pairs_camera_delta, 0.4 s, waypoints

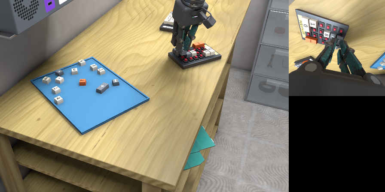R 112 -165 991, -12 63 77, -90 26 -36, 15. Camera 539, 1 -79 -61

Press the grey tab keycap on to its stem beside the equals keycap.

position x=-1 y=+5 z=+4 grip=-10
